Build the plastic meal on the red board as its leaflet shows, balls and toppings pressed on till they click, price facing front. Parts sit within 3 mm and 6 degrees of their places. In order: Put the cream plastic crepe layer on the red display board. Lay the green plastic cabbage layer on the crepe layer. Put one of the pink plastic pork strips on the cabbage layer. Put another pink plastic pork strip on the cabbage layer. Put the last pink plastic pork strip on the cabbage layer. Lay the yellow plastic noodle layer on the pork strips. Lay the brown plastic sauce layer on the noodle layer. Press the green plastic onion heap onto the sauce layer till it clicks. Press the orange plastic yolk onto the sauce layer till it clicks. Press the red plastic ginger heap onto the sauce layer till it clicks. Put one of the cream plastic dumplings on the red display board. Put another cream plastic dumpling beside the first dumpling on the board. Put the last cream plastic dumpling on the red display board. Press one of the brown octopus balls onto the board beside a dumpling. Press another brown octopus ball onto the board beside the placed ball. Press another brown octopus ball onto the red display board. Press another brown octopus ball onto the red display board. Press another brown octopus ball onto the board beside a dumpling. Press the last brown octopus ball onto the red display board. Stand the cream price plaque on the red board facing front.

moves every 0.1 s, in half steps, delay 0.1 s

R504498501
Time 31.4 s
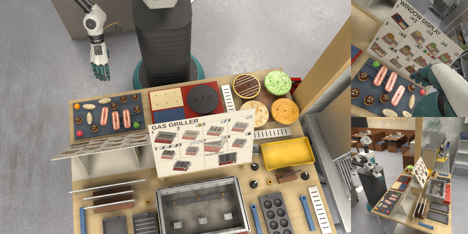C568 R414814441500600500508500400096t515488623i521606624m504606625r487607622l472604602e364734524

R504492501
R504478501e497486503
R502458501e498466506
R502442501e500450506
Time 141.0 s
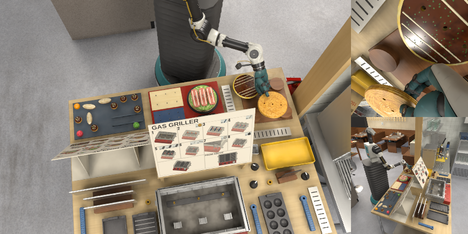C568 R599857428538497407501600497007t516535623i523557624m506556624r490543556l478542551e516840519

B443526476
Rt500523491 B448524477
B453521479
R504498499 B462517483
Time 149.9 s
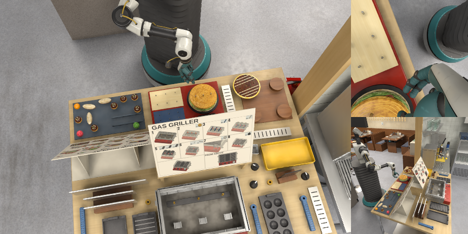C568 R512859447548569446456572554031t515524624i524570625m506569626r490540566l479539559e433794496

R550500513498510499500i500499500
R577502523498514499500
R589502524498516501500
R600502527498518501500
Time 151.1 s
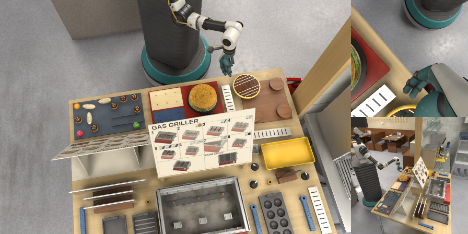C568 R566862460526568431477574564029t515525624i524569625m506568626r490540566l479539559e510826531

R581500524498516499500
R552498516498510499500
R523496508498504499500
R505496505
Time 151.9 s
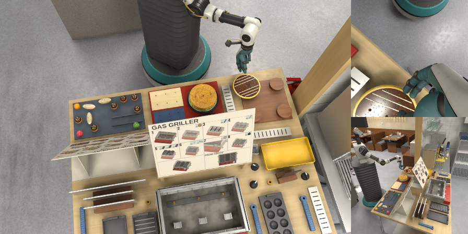C568 R581863464519567428483574565029t515525624i524569625m506568626r490540566l479539559e521819534

hold
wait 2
R498516506
R500536508
R500544508
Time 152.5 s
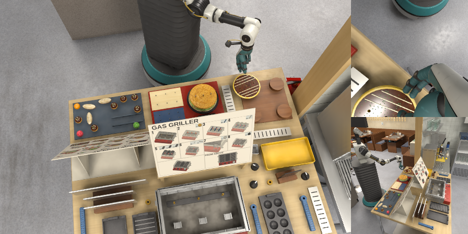C568 R581866465519567428483574565029t515525624i524569625m506568626r490540566l479539559e521820534

R501532502
R500524500
R501518496
R502510492
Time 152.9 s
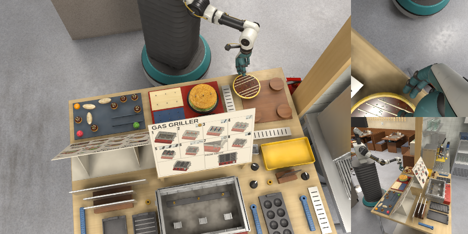C568 R582873465519567428483574565029t515525624i524569625m506568626r490540566l479539559e521820534

R503502488
R504498485
R504498486498500499500t500505500i500496500m500494500
R502498492485500496500
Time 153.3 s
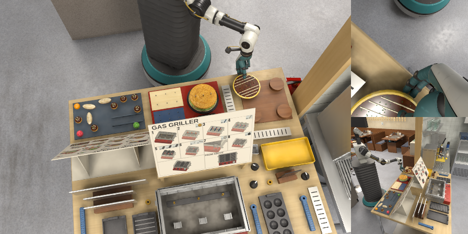C568 R583874461519567428483575564026t515526624i524568625m506567626r490540566l479539559e523817532

R499500502473500493500t500505500i500495500m500494500
R496502507479500494500t500504500i500495500m500496500
R498496506t500504500i500495500
R499494502496500499500t500503499i500499500m500497499
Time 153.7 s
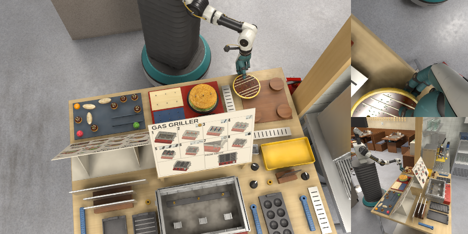C568 R583874461521556420486583555014t515532624i524561625m506561626r490540566l479539559e520822536

Rt500508498i499496499m500494498r500500497l500500498
Rt501514495i499494497m500492496l500500497
R499496502t502520492i499491496m500489495r500500497
Rt502518493i499492497r500500497l501501497
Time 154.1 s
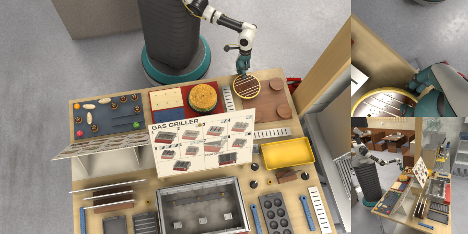C568 R583874461521556420486583554006t516537623i523558624m506558625r490540563l479539557e520822536

R499496504498500499500r500500497
R499490504486500496500r500500497l501501498
R498484506475500493500i498492497m499489495r500500497l500500498
R497480505467500491500t502517493l500500498
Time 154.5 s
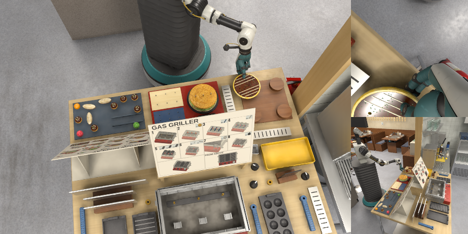C568 R583872461522548415488588546005t516537623i523557624m507556624r490540560l479540554e518825539

R497476505465500491500t502518493r500501497l500500498
R498478506465500491500t501519493i499493498m499492497l500501498
R500476506465500491500
R499470504465500493500t501520492m499494498r500501499l500501499
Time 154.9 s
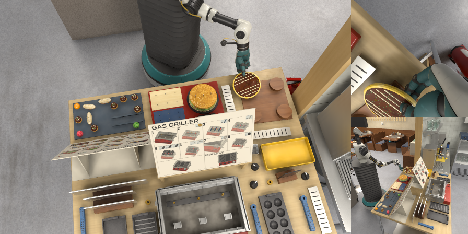C568 R583868461525525406494597525003t517537624i522556624m507554623r490541557l479541551e513830546

R499460504463500490500
R499456504463500490500
R499458504467500491500t500520492r499501499
R499470502479500494500
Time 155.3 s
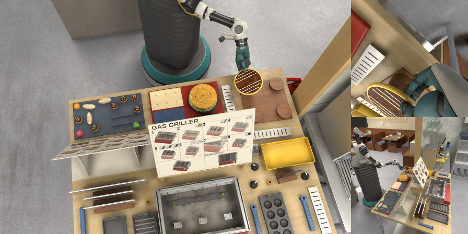C568 R583859461525501403500600501003t516537624i522556624m506554623r490542556l478542551e510833551

hold
hold
hold
R480482497499502502500
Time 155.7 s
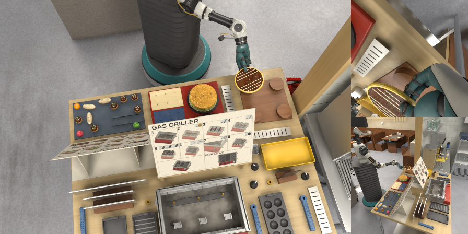C568 R583858461525497403501600497003t516537624i522556624m506554623r490543556l478542551e509833551

R459468491501504504500
R434464482505508505500
R419472478506510508500
R412482474506512508500
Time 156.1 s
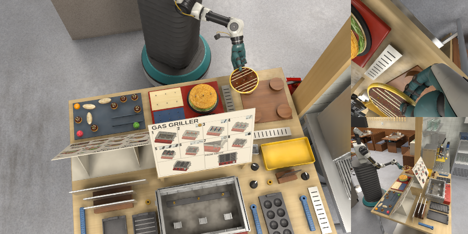C568 R571853458521501402497600500003t516537624i522556624m506554623r490543556l478542551e503836550

R410490474508512508500
R410496472508512508500t499520491i500494498m499495498
R412500474508512508500
R410506474506512508500
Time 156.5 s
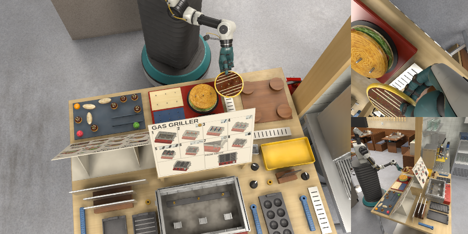C568 R552853451513508401492599507003t516537624i523556624m506554624r490543556l478542551e492839544

R412508474506512508500
R412512474506512510500
R415512475508512508500
R431512480506510508500
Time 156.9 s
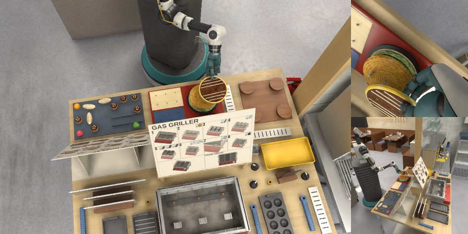C568 R534856446505514401486598513003t515538623i523556624m505555624r490543556l478542551e480840537

R454506486503508505500
R476504496501504502500
R492498500
hold
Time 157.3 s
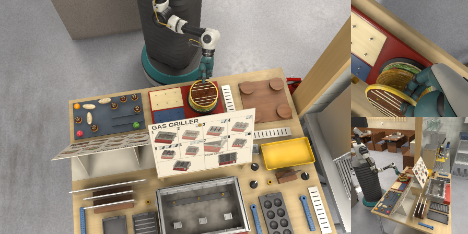C568 R527858444501516401485598515003t515538623i523556624m505555624r490543556l478542551e475839535

hold
hold
R501500502501502496500
R501502502502504492500
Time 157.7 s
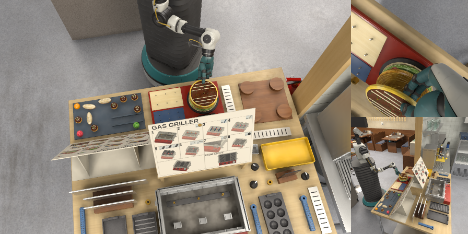C568 R528858443501516401485598516003t515538623i523556624m505555624r490543556l478542551e475839535

R501504502503504490500
R499504502502504492500
R499504502502502494500
R500502500
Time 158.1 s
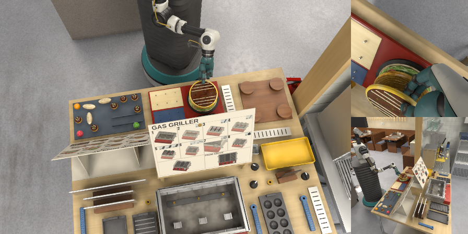C568 R528859443499518402491598518003t515538623i523556624m505555624r490543556l478542551e474839534

R502500501502500501500
R502500501504500501500
R501500502511500499500
R499500504521500499500t500521491m500495499
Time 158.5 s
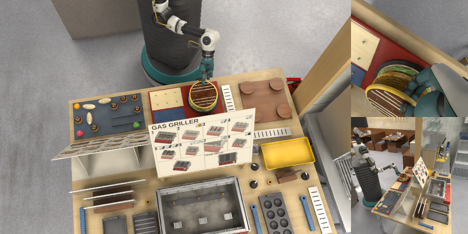C568 R528860443499522402492597522003t515537623i523556624m505554624r490543556l478542551e475838533

R498500501529500501500
R498500499533500501500
R499498496535500501500
R500498494535500499500
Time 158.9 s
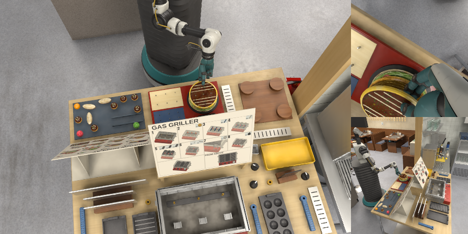C568 R527861444499542409491590542003t515538623i523557624m506555625r490543556l478542551e476835525

R500498494535500501500
R502498494535500501500t500519492m500492497
R501498496525502500500
Rt500517493i498490497m500490495
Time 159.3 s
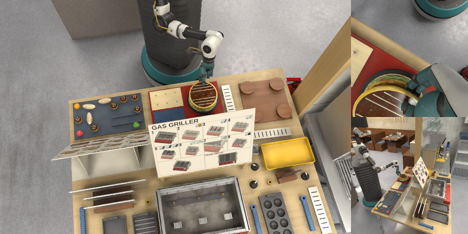C568 R528862443499561421491579561004t515540622i524559625m506558626r490543556l478542551e478830517

hold
hold
R500498500508500500500t500509497i499495498m499494497
R500496500515500500500t500501500i501500500m499500500
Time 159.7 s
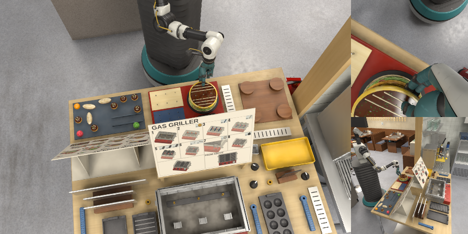C568 R528862443499563422491577563004t515540623i524560625m507558626r490543556l478542551e478829516

R500494500518500501500t500498500i500502500m500502500
R499494502520500501500t500496500i500503500m500504500
R499494510514500502500t500490501i500507500m500510499r500499502l500499501
R501494521508500500500t500487501i500508499m500510498r501497503l501497503
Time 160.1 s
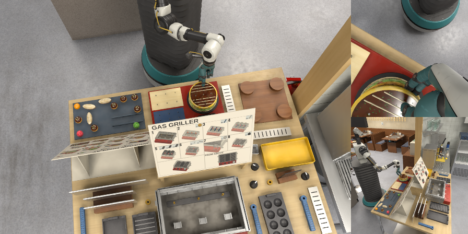C568 R527862444499572430491569572015t515535623i524565626m507564626r490542556l478541551e480827513

R501496527504500499500t500491501i499507499m500505499r500499506l501498505
R499496527t500496501i499503499m500501500r500499504
R498496524502500501500i500499500m500498500l500500502
R500490523i500496500r500500502l500500502
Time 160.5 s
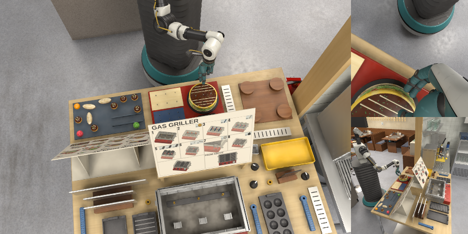C568 R527862449499573432491568573029t515526624i523571625m507569625r490540562l479539556e478828514

R500468523494500500500r500500502
R500450523488500499500r500500502l500500502
R498458516490500499500r500500502l500500502
R500480508i500500501r500500502
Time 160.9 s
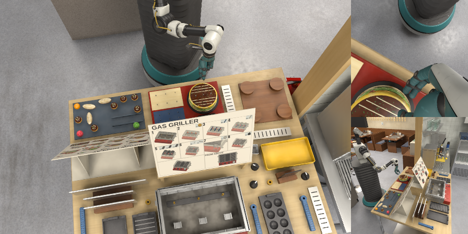C568 R528855452499570428491571569027t515526624i523568625m507568625r490540564l478539558e477829516

R499494502l501500501
Rr500500501
hold
hold
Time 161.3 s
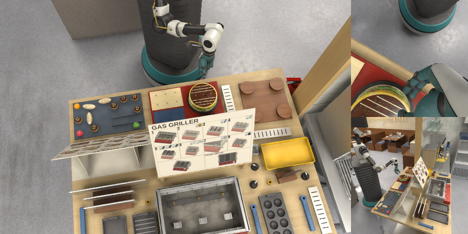C568 R527854452499570428491571569027t515526624i523568626m507568625r490540566l479539559e477829516

hold
B499497499
B498491497
B496484495
B494477493
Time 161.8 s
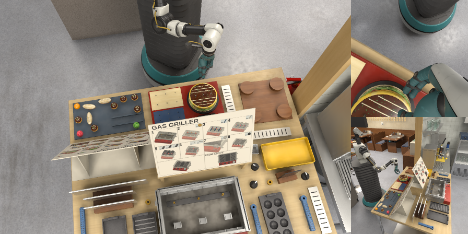C568 R526854451499569428491572569027t515526624i523568626m507568625r490540566l479539559e474829513

B492471491
B491467490
B490463488
B490460487
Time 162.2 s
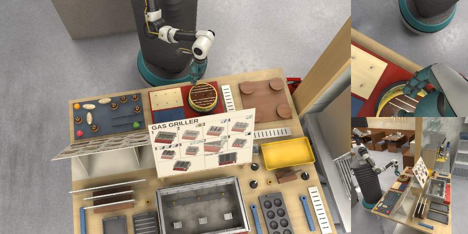C568 R511854439497570428493571570027t515526624i523568626m507568625r490540566l479539559e461829503

B489457487
B489455486
B488455486
B489457487
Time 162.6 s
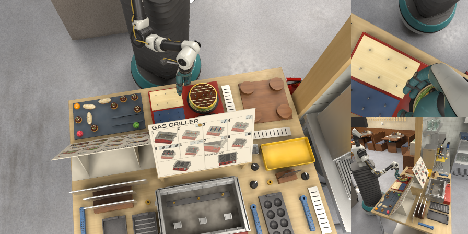C568 R492854425494570428496571570027t515526624i523568626m507568625r490540566l479539559e444829490

B489459487
B490463488
B491467490
B493471491
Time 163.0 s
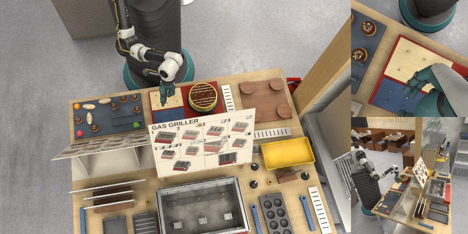C568 R473854412491570429499571570027t515526624i523568626m507568625r490540566l479539559e429829479

B494477492
B496483494
B497489497
hold
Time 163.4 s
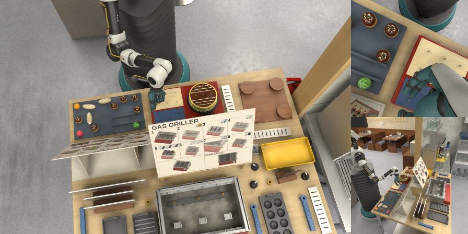C568 R463854405490570429500571570027t515526624i523568626m507568625r490540566l479539559e421829474

hold
hold
hold
hold
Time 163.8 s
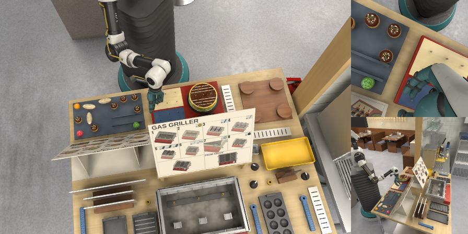C568 R463854405490569429500572570027t515526624i523568626m507568625r490540566l479539559e421829474

hold
hold
hold
hold
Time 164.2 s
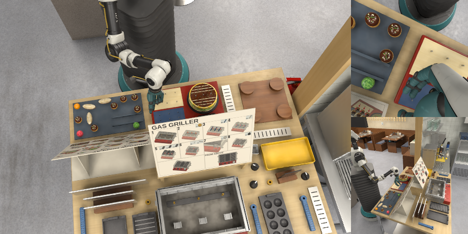C568 R463854405490570429500571570027t515526624i523568626m507568625r490540566l479539559e421829474

R494498498503512495500t500494500i500506500m500506500
R486502492509526488500
R479506486515538481500
R476508483518544478500
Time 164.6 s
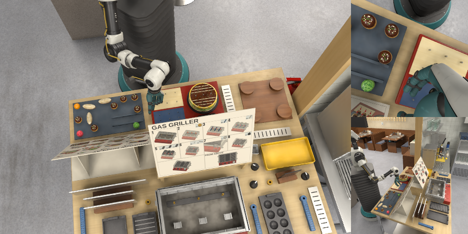C568 R461855404485573433512568572037t515521624i523573626m507573625r490540566l479539559e416826470

R474508483519548476500
R474508483519550474500
R474506483519548474500
R472506482519548474500
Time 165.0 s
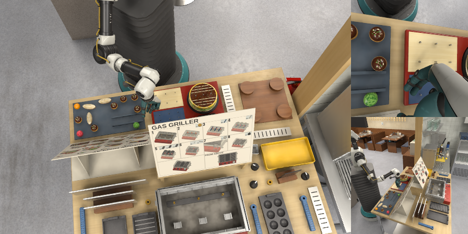C568 R455858400478584450547554570039t515520624i523574626m507574625r490540566l479539559e405817462

R472508482519548476500
R472508482519548476500
R470508482519548474500
R470508482519548474500
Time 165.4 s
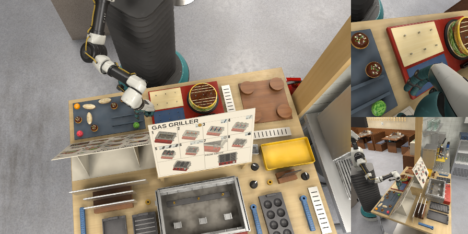C568 R450861397480593470576534555039t515520624i523574626m507574625r490540566l479539559e394807458

R469510484519548476500
R469510484519548476500
R469510484517548476500
R470508482516546477500
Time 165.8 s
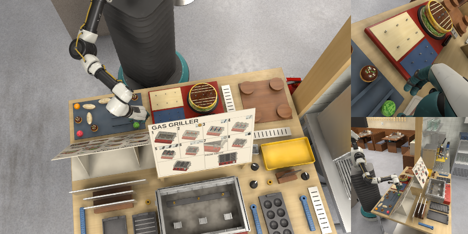C568 R444863394489599489595514528039t515520624i523574626m507574625r490540566l479539559e385799457

R476506488513538481500
R484504491510528486500
R492500498506514493500
hold
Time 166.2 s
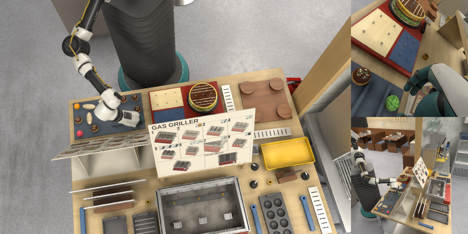C568 R439865391500600500600500505039t515520624i523574626m507574625r490540566l479539559e382795456

hold
hold
hold
hold
R508524510
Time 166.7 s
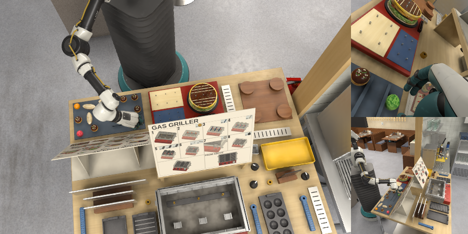C568 R439865391500600500600500504039t515520624i523574626m507574625r490540566l479539559e382795456

R515550514498500499500
R513558514
R506544508
R503528505
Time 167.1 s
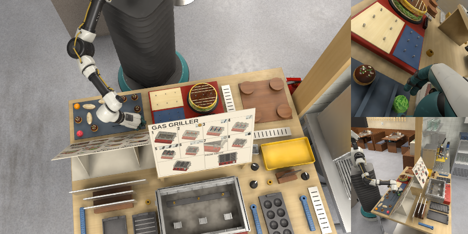C568 R441876393500600500600500504039t515520624i523574626m507574625r490540566l479539559e387803459

R501516502
R499506502
hold
hold
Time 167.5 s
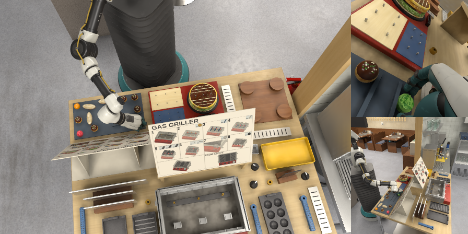C568 R441878393500600499600500504039t515520624i523574626m507574625r490540566l479539559e388805459

Rt500506500i500494500m500495500
hold
Rt500506500i500493500m500495500
Rt500505500i500493500m500495500
Rt500505500i500493500m500495500
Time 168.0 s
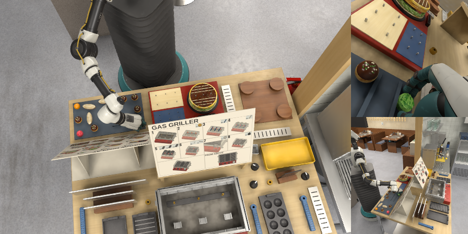C568 R441878393500600499600500504029t515524625i523568626m507568625r490540566l479539559e388805459

Rt500501500i500492499m500498500
Rt500505499i500496499m499498499
Rt501512497i499495498m499496498r500500498l500500499
Rt501518495i499492497m499494497r500500497l500500497
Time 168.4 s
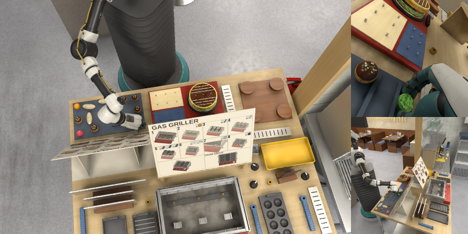C568 R442878393500600499600500504026t515525625i524566626m506566625r490540566l479539559e388805459

Rt501518495i499491497m500494497r500500497l501500497
R501500502m500493498r500500497
R501490502i498491498r500500497l501501498
R501474502r500500497l500500498
